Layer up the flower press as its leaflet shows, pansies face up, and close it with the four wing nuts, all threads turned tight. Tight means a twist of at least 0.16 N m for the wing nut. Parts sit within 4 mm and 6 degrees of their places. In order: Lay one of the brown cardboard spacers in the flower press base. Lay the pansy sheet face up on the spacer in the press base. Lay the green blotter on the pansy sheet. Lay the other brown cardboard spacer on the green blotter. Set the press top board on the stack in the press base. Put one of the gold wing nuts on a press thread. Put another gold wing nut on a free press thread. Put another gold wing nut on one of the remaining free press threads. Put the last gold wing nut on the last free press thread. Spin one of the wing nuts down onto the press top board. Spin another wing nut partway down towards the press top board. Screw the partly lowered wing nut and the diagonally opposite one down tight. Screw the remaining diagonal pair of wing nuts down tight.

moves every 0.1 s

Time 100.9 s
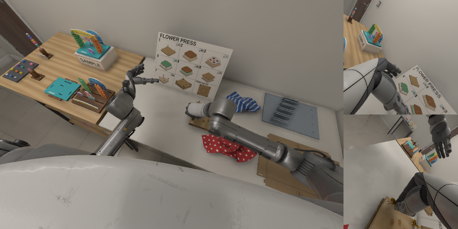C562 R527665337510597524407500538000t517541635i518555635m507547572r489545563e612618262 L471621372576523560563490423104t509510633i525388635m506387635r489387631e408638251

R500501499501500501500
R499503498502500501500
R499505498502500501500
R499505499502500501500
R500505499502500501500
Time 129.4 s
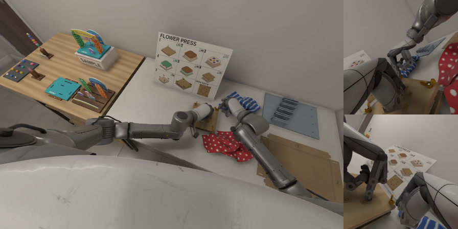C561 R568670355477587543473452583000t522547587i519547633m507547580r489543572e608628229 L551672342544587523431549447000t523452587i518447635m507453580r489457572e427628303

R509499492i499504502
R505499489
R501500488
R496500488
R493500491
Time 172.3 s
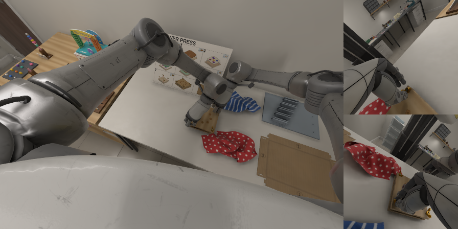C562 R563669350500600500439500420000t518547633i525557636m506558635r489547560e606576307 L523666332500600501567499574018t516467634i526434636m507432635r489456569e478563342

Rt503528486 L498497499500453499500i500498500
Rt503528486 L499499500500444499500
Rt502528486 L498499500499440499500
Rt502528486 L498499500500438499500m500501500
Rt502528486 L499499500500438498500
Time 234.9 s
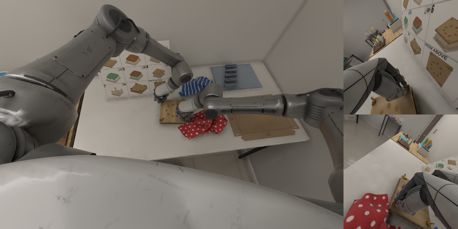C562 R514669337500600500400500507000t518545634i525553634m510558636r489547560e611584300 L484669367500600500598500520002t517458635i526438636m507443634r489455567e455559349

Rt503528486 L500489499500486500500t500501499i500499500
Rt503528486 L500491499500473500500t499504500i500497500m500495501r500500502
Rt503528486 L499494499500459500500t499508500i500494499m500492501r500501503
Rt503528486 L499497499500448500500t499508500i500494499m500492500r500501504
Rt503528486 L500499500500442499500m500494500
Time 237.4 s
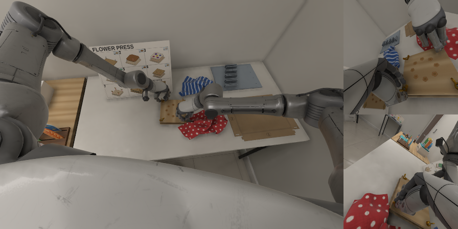C562 R514669336501600500400501507000t518545634i525553634m510557636r489547560e611584300 L484669368500600500412500453019t516467634i526432635m507432635r489456571e405555343

Rt503528486 Lm500505500
Rt503528486 L500500499500501500500t500497500i500505500m500505500
Rt503528486 L500499499500503500500t500497500i500505500m500505500
Rt503528486 L500499499501504500500i500505500m500505500
Rt503528486 L502499499500514500500t500497501i499500500m500505500
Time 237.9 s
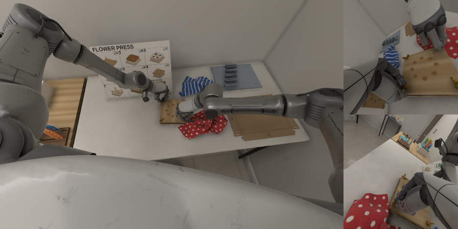C562 R514669336501600500400501507000t518545634i525553634m510557636r489547560e611584300 L484670368500600500411500454007t516462634i526439636m507439635r489456571e404556343

Rt503528486 L502500499500532500500t500497500i500499499m500505500
Rt503528486 L499500500500547501500t500499500i500502500m500500499e486549481
Rt503528486 L497500500500556500500t501492497i499506499m500501499r500500499
Rt503528486 L500500499500560499500t500493497i498510497m500502498r500500498
Rt503528486 L501500499500561500500t501492497i498509497m500505498r500500497
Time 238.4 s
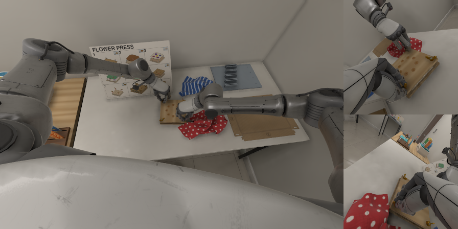C562 R515670337501600500400501507000t518545634i525553634m510557636r489547560e611584300 L484670368500600501407500536003t517459634i526439636m507442635r489456570e404574338

Rt503528486 L501499499500561501500t500492498i499509497r500500497
Rt503528486 L500499499499561501500t500491497m499505498r500500497
Rt503528486 L500500499499561501500t500494499m499503499r500499498
Rt503528486 L499500499500561501500t500496499
Rt503528486 L499500499501561502500t500495498i498508497m500503498
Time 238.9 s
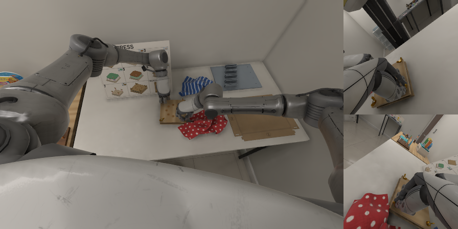C562 R514670337501600500400501507000t518545634i525553634m510557636r489547560e611584300 L485670367502600500480501598000t518454632i527440636m506444634r489456566e432575346

Rt503528486 L499501499501561502500t500494498i497509497m500504498r500500499
Rt503528486 L499501499501561502500t500492497m500504498e545484505
Rt503528486 L499500499501561501500t500491497i498510497m500505498
Rt503528486 L500500500501559501500t500490496r500500499
Rt503528486 L500500500500555501500t500489496i498510496m500505498
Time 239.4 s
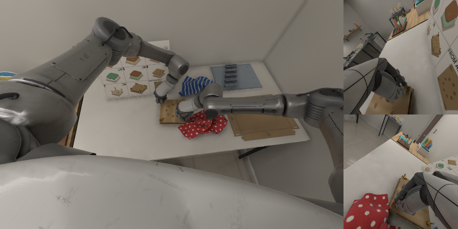C562 R514669337500600500400500507000t518545634i525553634m510557636r489547560e611584300 L484669367501600500579499562000t518454632i526441636m507445634r489456565e450565349

Rt503528486 L500500500500541501500t500494498i498505498m500503499
Rt503528486 L500499500t500501500i499500500m499500500r500500501
Rt503528486 L500496499501503501500i500499500
Rt503528486 L500490499501496501500i500499500m500499500
Rt503528486 L500488499500487500500t500502500m500499499
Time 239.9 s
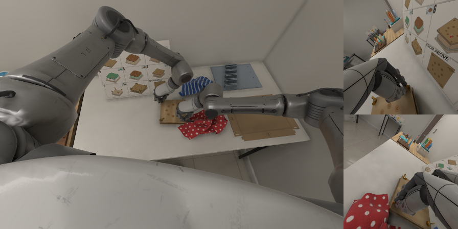C562 R514669336501600500400501507000t518545634i525553634m510557636r489547560e611584300 L484668367500600500597500523000t518455632i526440636m506444634r489455566e453559349

Rt503528486 L500490500500473500500i500499500m500498499
Rt503528486 L500495500500459500500t499508501i500493499m500492500r500501502
Rt503528486 L500498500500448500500t498511501i500491499m500489501r500501504
Rt503528486 L499500499500442499500t498509502r500501504
Rt503528486 L498500499500440499500t499505501i500497500m500495501r500500503
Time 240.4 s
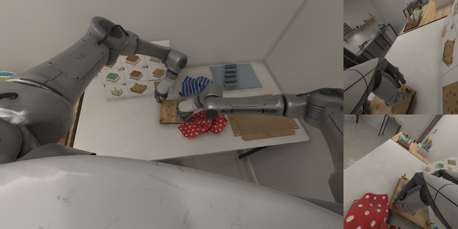C562 R514669336500600500400500507000t518545634i525553634m510558636r489547560e611584300 L485665367500600500554500584017t516465633i526432635m506434634r490457569e445567348

Rt503528486 L498500499500439499500e462515495
Rt503528486 L499500500500439499500r500500501
Rt503528486 L499499500501439499500
Rt503528486 L499500499500439499500
Rt503528486 L499499499500439499500
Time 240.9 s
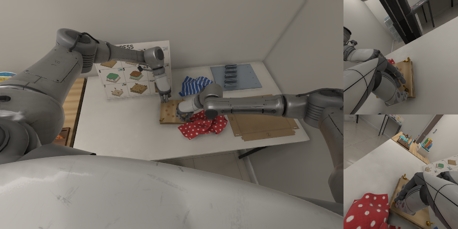C562 R514670336501600500400501507000t518545634i525553634m510557636r489547560e611584300 L485666367499600500449499586019t516467634i526432635m506432635r490457571e420572344

Rt503528486 L499499499500439499500
Rt503528486 L499499499501439499500
Rt503528486 L499499499501439499500
Rt503528486 L500499498501443499500
Rt503528486 L501501498501451498500
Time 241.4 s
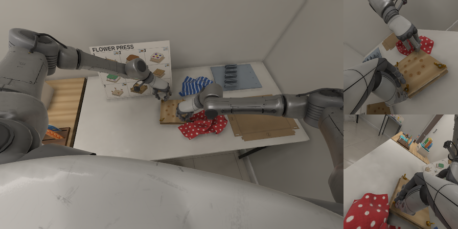C562 R515670337501600500400501507000t518545634i525553634m510557635r489547560e611584300 L484666368498600499400498494019t516467634i526432635m506432635r490457571e398565338

Rt503528486 L502501498501466498500
Rt503528486 L501499498501484499500
Rt503528486
Rt503528486
Rt503528486
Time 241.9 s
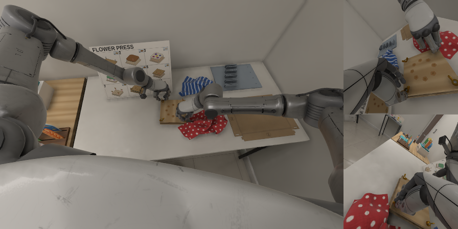C562 R514670337501600500400501507000t518545634i525553634m510557636r489547560e611584300 L484666368500600500407500464019t516467634i526432635m506432635r490457571e401556342

Rt503528486 L500503499500499500500
Rt503528486 L500510499500494500500
Rt503528486 L501511499500494500500t500497500i500503500m501503500
Rt503528486 L501506499t501496500i500505500m501504500
Rt503528486 L500502498m500504500
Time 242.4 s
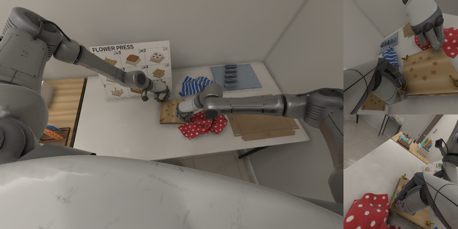C562 R515670337501600500400501507000t518545634i525553634m510557636r489547560e611584300 L484670368501600500409500458016t516466634i526433635m507433635r490457571e403557342

Rt503528486 Lt501496500i500505500m500504500
Rt503528486 L501499499501502501500i500505500m500504500
Rt503528486 L501499499501504501500t500497500i500505500m500504500
R500501498500503501500t503528486 L502499499500514500500t500497500i499502500m500505500
R501501498500508501500t503528486 L501499499500529500500t500501500i499499500m500505500e479544480
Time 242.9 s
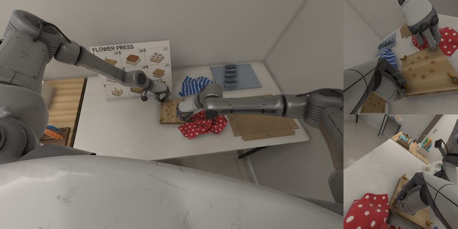C562 R514670337501600500400501507000t518545634i525553634m510557636r489547560e611585299 L484670367500600500407500463006t517462634i526440636m507440635r490457571e401561341

R501501498500513500500t503528486 L498500499500544500500m500505500
R501501498500517500500t503528486 L499500499500554500500t501492497i499507498m499502498r500500499
R501501498500519501500t503528486 L500500499499559500500t501490498m499502498r500500498
R502501498501520501500t503528486 L502499499499561500500t501490497r500500497
R501501498501520501500t503528486 L502499499500561500500t500491498i498509497m500502499r500500497
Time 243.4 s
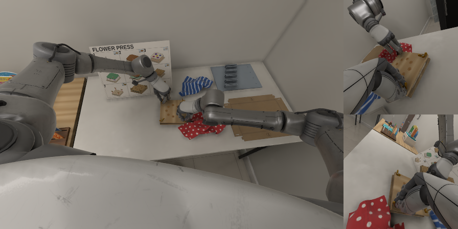C562 R515669336500600500406500534000t518545634i525553634m510558636r489547560e614598288 L484670368500600500413500549002t517459634i526438636m506444634r490457570e409577339

R501501498500521500500t503527486 L501499498500561501500t500490497i498511497m500503499
R501501498500521500500t503528486 L500499499500561501500t500490497i497511496m500503498r500499498
R501501498500521500500t503528486 L500500499500561502500t500490497i497512496m500504498r500499498
R500501498501520500500t503527486 L500500499501561502500t500494498i498511496m500503498e560490509
R501501498501520500500t503527486 L500500499501561502500t499494498i498511496m500504498
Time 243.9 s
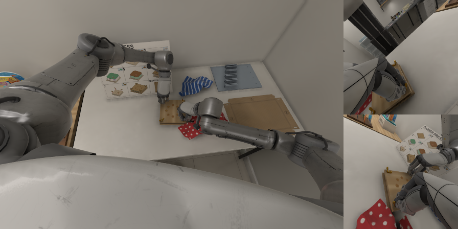C562 R515670336500600500425500566000t518545633i525553634m510558636r489547560e609613275 L485670367502600500505500600000t518453632i526439637m507444634r489456566e438574346

R501501498500521500500t503527486 L499500500501561502500t500494498i498510497m500503499
R501501499500521500500t503527486 L499500500501562502500t500492497m500503498
R500501499501519500500t503527486 L499500501501558502500t501490496i498510496m499504498r500500499
R500501498501516500500t503527487 L498500501500552501500t501488496i498511496m499505498
R500501498500511500500t503527487 L498500500500538501500t501487495
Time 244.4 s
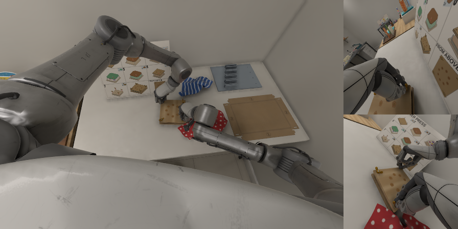C562 R515670336499600500454500589000t518545633i525553634m510558636r489547560e600624266 L484670367501600500594499535000t518454633i526441636m506445634r490456565e452564349

R500501499t503527486 L499500500500519501500t501486495i497511496m500505498r500499499
Rt503527486 Lt502484493i497511496m500506497
Rt503527487 Lt502483493i497512496
Rt503527487 Lt502481492i497513495m499507496r500500499
R501500499501497499500t501514494i498494497m497492496e505495505 L499500499501498500500t501490496i499506497m500504498
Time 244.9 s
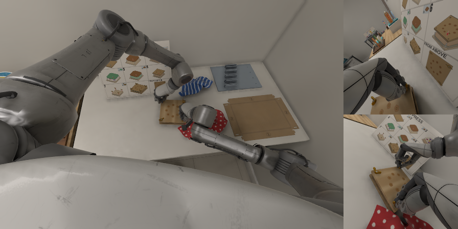C562 R515670336499600500458500591000t518545633i525553634m510558636r489547560e599625265 L484670367500600499598500518000t518454633i525441636m506446634r489455564e453562349

R501499499501492499500t500500499i500499500m500499500 L499499499501497500500t500500499i500499500m500499500r500500501
R501496499500489500500t500499500i500501500m500501500 L499496500500496500500t500501500r500500501
R501491499500490500500t500499500 L499491500500494500500i500499500m500499500
R500489498500487500500t500499500i500500499m500501499 L500489499500485500500t500501500i500499500m500499500
R498490496500477500500t500498500i500501499m500501499 L500490498500470500500i500498500m500499500
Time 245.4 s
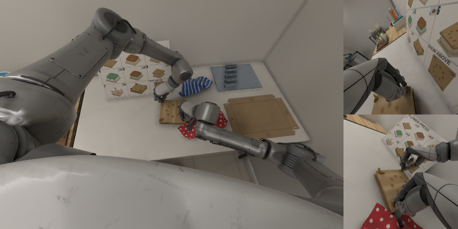C562 R515668336500600500445500583000t518544633i525555635m510559636r489547560e605619270 L484667367500600500596500526000t518455633i526440636m507445634r489455564e451561349

R497494496500464500500t499495501i501507501m499506500r500498504 L500494499500456500500t499507501i500494500m500493501r500501502
R498497498500452500500t498491501i501510501m499508500r500499506 L500498500500446500500t498511501i500492499m500489501r500501505
R500499499499448500500t498490501i500511501m498508500r500499506 L499500500500443500500m500489501r500501505
R502498500499449500500t499494500m498505500r500499506 L498500500500445500500r500501504
R503498501499452500500i499504500e483426562 L498499499500448499500e469512496
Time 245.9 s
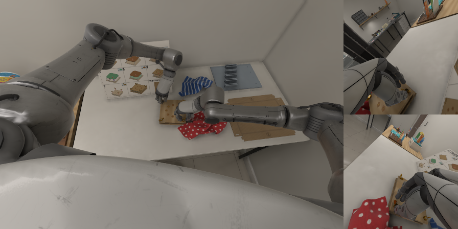C562 R514666334501600501401501513018t516533634i526567635m508568635r489545567e613588295 L484666367499600500533500594018t516466634i526432635m507432635r490456569e441570347

R503497501499454500500t500499500r500499504 L499499498500450499500r500500502
R501497500499453500500i500501500 L499499498501450499500
R500497499498450500500 L499500499501446499500t500501500
R500497499498446500500 L499499499501442499500
R499497500498443500500 L499499499500440499500
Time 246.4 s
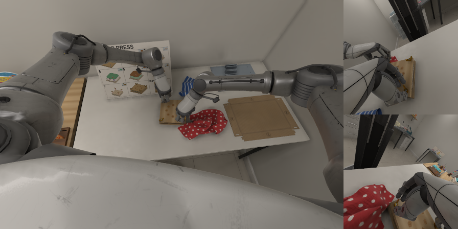C562 R516666335500600501421501439020t516532634i526568635m507569635r489544571e597575313 L484666367499600500450499586019t516467634i526432635m507432635r490456571e417573343

R499498500499442499500e444501521 L499499499500439498500
R500499500500443499500 L500499499501439498500
R500499500500444499500e448496515 L500498498501439499500
R501500500499450499500 L502499497501445499500
R501501501500460498500 L504500497501453499500
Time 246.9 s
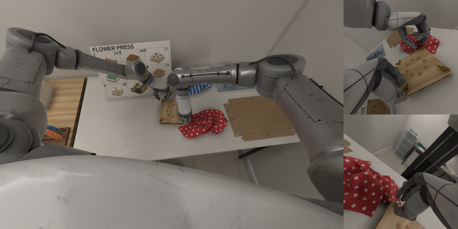C562 R516666336499600500518500402020t516532634i526568635m507569635r489544571e574574321 L485666368499600499401499485020t516467634i526432635m507432635r490456571e398564338

R501502500500473499500 L502500498501467499500
R501500500 L501498499501484499500
R500499499501497499500 L500499498501496500500
hold
hold
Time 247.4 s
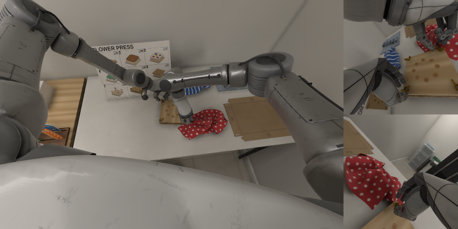C562 R515666336500600500541500409020t516532634i526568635m507569635r489544571e567574322 L484667368500600500410500456020t516467634i526432635m507432635r490456571e405551344

R500506497500503500500 L501505498
R501512495500505500500t500502500i500498500m500498500e496508498 L503511498i500501500m500502500
R501510496500504500500t501505500i500495500m500495500 L503509499t501497500i500504500m500505500
R501504498 L502503499
R500500498500501500500t501504500i500495500m500495500 L500500498500501500500i500504500m500505500
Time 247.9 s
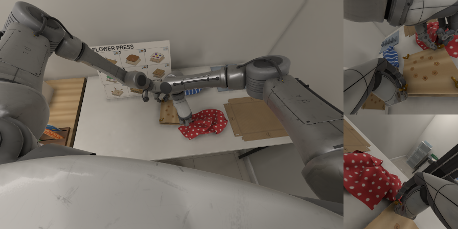C562 R515670335500600500536500407014t516535634i526565635m507566635r489544571e567576321 L485670368500600500410500456016t516466634i526434635m507435635r490456571e406555343

R500499498500502500500t501504500i500495500m500495500 Lt500497501i500505500m500505500
R501499499500503500500t501504500i500495500m500495500 L501498499500503500500m500505500
R501499499500506501500t500499500i500494500m500499500 L502499499500507500500t501497501i500499500m500501500
R501499498500519501500t500499500i500494500 L502500498500520500500t501495500i500498500m500499500e477535482
R501500497500534500500t501512497i499496498m499493497r500500499 L500499499500534500500t501494500
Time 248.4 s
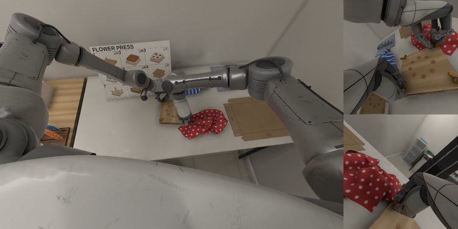C562 R515670335500600500523500403006t516537635i526557636m507563636r489544571e570576321 L485670367500600500405499470008t516462635i526436636m507439636r490456571e401562340

R501500497500547500500t503524491i497492495m499487494r500500497e535506491 L500499499500547500500t501495498i500502499m500502499
R501500497500555501500t504532486i497489494m498483492 L501499499500555500500t501485494i498509497m500509496r500500498
R501500497500560501500t502525489i498490495m499487493r500500497e552505482 L502499498500559500500t502476489i497516494m499514493r500500497
R502500497500561501500t502523489m499488493r500500497 L502499498500560500500t503472487i497518493m499514493r500500497
R501500497500558501500t502524488i497489495m500487493r500500497e548500479 L501500498500558500500t502479490i497515494m499510495r500500497
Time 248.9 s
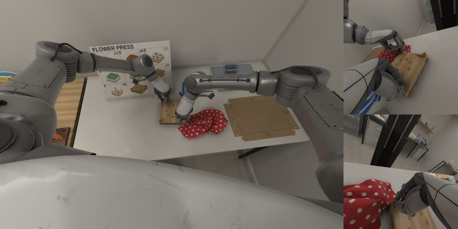C562 R515670334501600501431501427000t518545633i526555634m507558635r489544567e593578313 L485670367501600501422500563000t518452632i526438635m506444633r490456569e410577340

R501501497500554501500t503525488r500501497 L501500498500554501500t502479489r500500497
R500501496500550501500t503525488i496489495r500501497e537510473 L500500499500551501500t502479489m499511494r500500497
R499500495500548501500t503525488r500501497e534533460 L500500499500549502500t502478489i498515494r500500497
R498500495500547501500t503525488r500501497e527554448 L499500499501548502500t502478489r500499497
R497501495501551501500t502525488r500501497 L499500499501552502500t502478489r500499497
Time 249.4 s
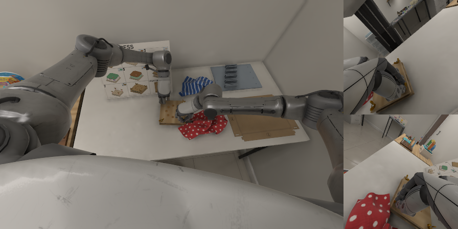C562 R514670334501600499401501511000t518546632i524556634m507558635r489545562e611589296 L485670367501600500503500600000t518451632i526438635m507444634r490456564e435575345

R498501497502557501500t502524488r500501498 L498499499501557501500t502478489r500499497
R498500498502561500500t502524488 L498499500501561501500t502478489
R498500500501562500500t502524488i499487494 L497500500501561502500t502478489i497514495r499499498
R498500501501557500500t502524488 L497499501501557502500t502478489
R499500501502550499500t502525488 L498499501501550501500t502478489r500499499
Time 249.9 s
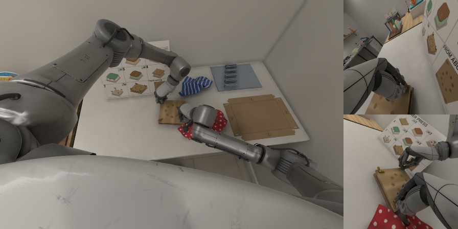C562 R513670335499600498451501587000t518546632i525555634m508559635r489546561e597627263 L484670367501600500584499555000t518452632i526439635m507445633r489454561e451566348

R499500500502533498500t503525488i496489495m498485492e461524481 L498500501500532501500t502476488i497514494m498512494
Rt503525488 L498499500500513501500t503476488
R500500499501503499500t503525488 Lt503476488m500511494
Rt503525488i497491496 Lt503476488m503509495
R500500499t503525488 L500500499t502476488
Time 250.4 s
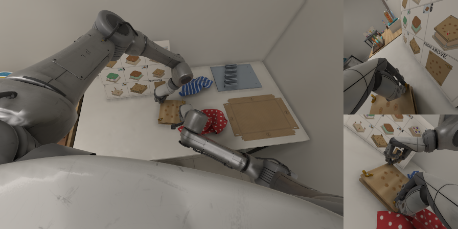C562 R513670335500600500488500599000t518546633i525553634m510559635r489546561e587633258 L484670367500600500598500518000t518453632i525440635m506446633r489454560e453562349

Rt504525487m495484491 Lt502476488
R500500499500492500500t504525487 Lt502476488
R500500498500483500500t503522490i498492496m495485492 Lt502479490i498512495m500508495
R501499499500485500500t501509497i499497499m498494498 L500499499500495501500t501491496i499505498m500503498
R501498499500492500500t500499500i500499500m502500500 L500498499500489501500t500501500i500499500m501500500
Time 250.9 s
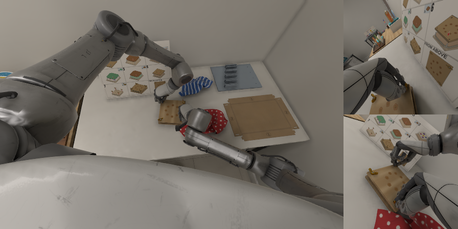C562 R513670335500600500472500596000t518546633i525555634m507559635r489546561e593630260 L485670367500600500598500521000t518453632i525440635m505446633r489454560e453563349

R500494499501495499500i500499500m503501500 L499494500500488500500m500499500
R500490498501493499500t500499500i500499499m502502500 L499489500500490500500t500501500i500499500
R500489498500485500500t500498500i500500499 L501488498500484500500t500501500i500498500m499500499
R500491498500474500500t499497501i500503500m501503500r500500501 L502491496500473500500t499504500i500497500m500497500r500501501
R500495498500462500500t499492501i501508501m499506500r500498505e538459535 L503495497500460500500t498509501i501493500m501491501r500502505
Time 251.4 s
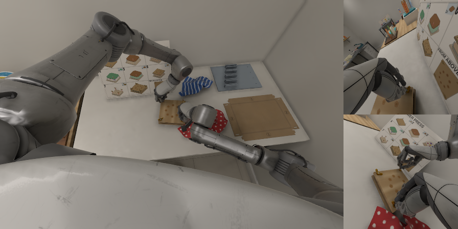C562 R513666335501600500450500586000t517543633i525556634m510561636r489546561e600624266 L485666367500600500587500550000t518455632i525437635m505444633r489454560e450564349

R501498499499452500500t498489501i500511501m499508499r500497507e541443548 L502498499500451500500t498511502i501492501m501489502r500503507
R502498499499446501500t499492501i500510501m497506500r500498507 L500500501500446499500i501495500m501491501r500502507
R501498499499445501500t499495501r500499506 L499500501500445499500t499505501i500499500m501495501r500501506
R502498500499447501500e501421568 L498499501500446499500i500501500r500500504
R503497500499450500500t500499500m499500500 L498499501500448499500t500502500
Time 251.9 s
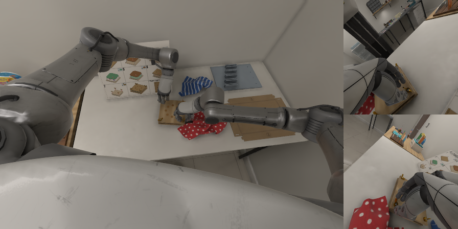C562 R514666333501600501401501511019t516533635i525568636m507569636r489543570e613590294 L486665367499600500510500600018t516466634i525431635m507432635r489457570e436572346

R503497501499450500500e470452550 L498500501500447499500
R501497500498447500500 L499499500501445499500r500500501
R499497499498445500500 L498499500501445499500e448502487
R499496499498444500500 L498499500501444499500
R499497500499445500500 L498499500501444499500
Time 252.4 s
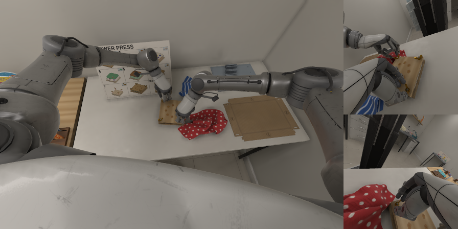C562 R515666334500600501434501425020t516533634i525568636m507569636r489543571e595577313 L485666368498600500422499563020t516467634i526431635m507432635r489457571e411573341

R499498501499445500500 L498498499501444498500
R500500500499450499500e450497517 L498499499501450498500
R500501500500459498500 L499501498501459498500
R501501500500473499500 L500501498501473499500
L502499498501488499500
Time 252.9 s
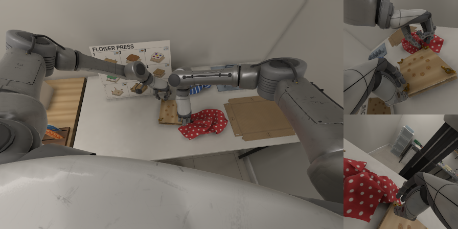C562 R516666335500600500507500400020t516532634i525568636m507569636r489543571e576576320 L485666369500600500401500487020t516467634i526431635m507432635r489457571e397566337

R501500500500497499500
hold
hold
R499503497500502500500 L500503499500501500500
R497510496500504500500i500499500m500499500 L501509499
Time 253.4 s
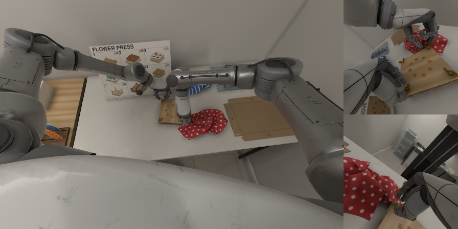C562 R515667335500600500508500400020t516532634i525568636m507569636r489543571e574576320 L484667369500600500401500485020t516467634i526431635m507432635r489457571e397567337

R497511496501504500500t501504500i500496500m500496500 L501510499500501500500t501496500i500504500m500504500
R499506497t501505500i500495500m500495500 L501506499t501495500i500505500m500505500
R501501498500501501500i500494500m500494500 L501501499500501500500i500505500m500505500
Rt501504500i500494500m500494500 L501499498500502500500t501496500i500505500m500505500
R501499499500502500500t501504500i500494500m500494500 L500499498500503501500t501496500i500505500m500505500
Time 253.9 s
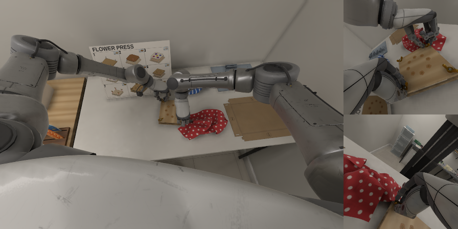C562 R514670334500600500504500400009t516537634i525562636m507563636r489543571e574579319 L485670369501600500401500488009t516462634i526436636m507438635r489457571e397570336

R500499499500504500500t500499500i500494500m500499500 L500499499500504501500i500500499m500505500
R500499499500508500500t500506498i500497498m500496497 L501499499500514500500t501496500i500500499m500505500
R501499499500512500500t502517493i498493496m499490494r500501498e507499499 L502500499500531500500t500499500i499504499m500501500
R501499498500517500500t503528488i497489494m499484492r500500497 L503500498500546500500t501488496i498511498m499505497r500499498
R501499498501523500500t503529487i498490495m498482491r500500497 L503500498500555500500t502477490i497517495m499509494r500500497
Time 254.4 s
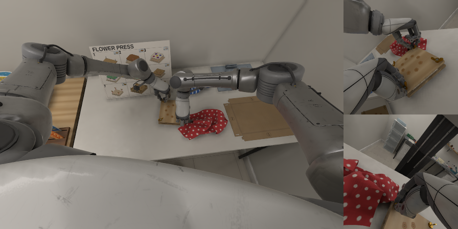C562 R514670334500600500487500401002t517540633i524553633m508563636r489544569e578579319 L485670369500600500404500529005t517460635i526435636m507444635r489457571e403576336

R502499498501527500500t503528488r500500497 L503500497500560500500t503470486i497520492m499512493r500500497
R502499498500528501500t503528488i499494498m498480490r500500497 L503500496500561501500t503472486i497521491m500508495r500500497
R501499499500528501500t503529487i498496498m500480490r500500497e523502491 L502499495501561502500t503472487m500505497r500500497
R502500499500528500500t503529487i499497499m498478489r500501497 L501499495501562502500t503471487i496519493r500500497
R502499498500526500500t503528488i498495498m494478489r500501497 L499499496500559502500t503471487i495518493r500500497
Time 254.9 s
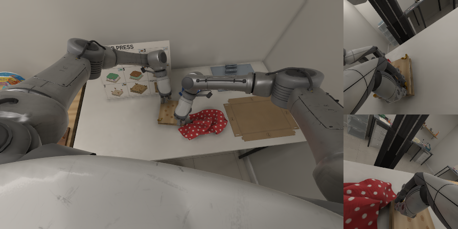C562 R513670333500600500443500418001t517541633i524552633m510565637r489544564e589580314 L486670367501600500481500598000t517459634i527438636m507449632r489456566e430577344

R502499498501522500500t503527488i498493497r500501497 L499499496500552502500t503471487r500499497
R501499498501514500500t503527488m496478488r500501497 L499499497500536501500t503471486r500499497
R501499500501507500500t503528487i499494497m500479489 L499499498500517501500t503470486m499503498r500499497
Rt503527488m498477488r500502499 Lt504469486m499501499r500499498
Rt503526488 Lt504469486
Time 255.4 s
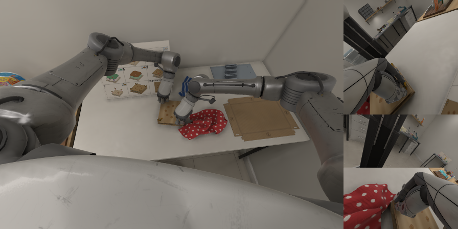C562 R513670333500600500428500431002t517541634i524553633m509565637r489546561e595581311 L486670367500600499532501595001t517460634i525436637m506451630r489455561e443575346

Rt503526489m496477488 Lt504469486m500501500r500498499
Rt503526489 Lt503470486
Rt503526489m494478488 Lt503470486
R502500501500488500500t503526489 L499499498501489500500t503470486
R502500502501467500500t503525490i499494497m496479489e469498514 L499499499501469500500t503471488
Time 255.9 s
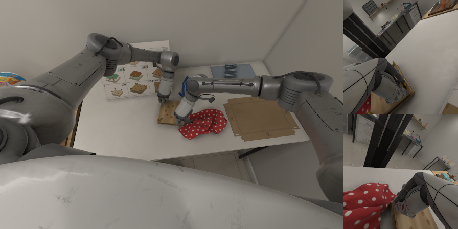C562 R513670333499600500437499422001t517541634i524553633m505565637r489547561e593581312 L486670367500600500519500598000t517460634i526437636m506450631r489453560e441575346

R501499503501459500500t501512496i499497499m500488495 L497500499501458500500t501486495i499509497m500501500
R500499503500463499500t500499500i500499500m504501500 L497500500501458500500t500501500i499498500m500501499e467505496
R500498501500475499500t500498500i499499499m503503501 L498498500500469500500t500502500i499496501m500502499
R501497499500487499500t500498500i499499499m502505502 L500497500500483500500t500502500i500495501m500502498
R502493499500493500500t500499500m502504501 L501493500500492500500t500501500i500496501m500502499
